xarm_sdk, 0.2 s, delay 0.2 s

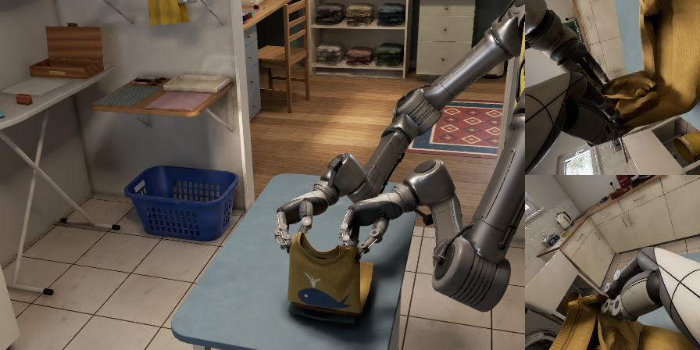R 568 264 990, -16 88 -44, 98 11 -13, 0, tips 16 39 136, 26 54 135, 10 57 137, -11 52 131. L 429 270 995, 18 88 -44, -97 23 7, 0, tips 17 -43 135, 26 -56 136, 8 -56 135, -11 -51 132. Base. Camera 220 1364 1703, 32 -85 -42, -94 -32 -5
right.set_servo_cartesian([568.0, 264.3, 990.2, -163.4, -62.5, 81.8])
right.set_gripper_position(1)
right.move_thumb(16.5, 39.0, 135.9)
right.move_index(25.7, 53.8, 135.1)
right.move_middle(9.9, 56.9, 137.4)
right.move_ring(-11.1, 51.7, 130.9)
left.set_servo_cartesian([428.9, 269.7, 995.1, 170.4, 63.5, -112.1])
left.set_gripper_position(0)
left.move_thumb(17.3, -43.1, 134.6)
left.move_index(25.7, -55.7, 136.2)
left.move_middle(8.0, -56.5, 135.1)
left.move_ring(-11.0, -51.2, 131.7)
base.move(0.0, 0.0, 0.0)

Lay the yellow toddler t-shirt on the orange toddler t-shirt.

right.set_servo_cartesian([569.9, 227.3, 983.1, -159.9, -70.0, 78.6])
right.set_gripper_position(0)
right.move_thumb(22.5, 83.0, 113.8)
right.move_index(20.1, 34.8, 125.6)
right.move_middle(4.9, 39.9, 128.5)
right.move_ring(-11.1, 51.5, 130.8)
left.set_servo_cartesian([430.1, 230.2, 988.3, 162.1, 70.2, -120.2])
left.move_thumb(22.3, -81.6, 113.6)
left.move_index(18.7, -31.7, 123.9)
left.move_middle(6.0, -45.4, 129.2)
left.move_ring(-11.0, -51.1, 131.6)
base.move(0.0, 0.2, 0.0)
